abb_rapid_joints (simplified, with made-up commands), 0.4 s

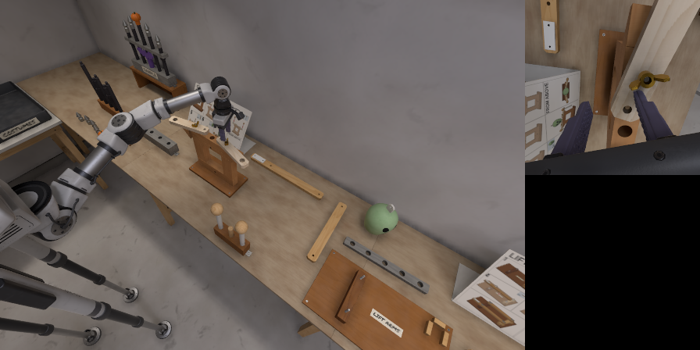R joints -15 104 87 48 81 102 35, 893 -119 320, -1 -1 -100, -94 -34 1, 50. Torso joints 674. Base. Camera 338 -689 1050, 51 33 -79, 59 -81 5
MoveAbsJ [-14.7,104.1,86.6,48.2,80.8,101.7,35.3], v10, fine, tool0;
g_MoveTo 50.4;
Set_torso [674.5];
Set_base [0.0,0.0,0.0];

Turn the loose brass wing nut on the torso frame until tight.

MoveAbsJ [-6.4,104.0,88.1,38.0,82.1,102.0,37.4], v150, fine, tool0;
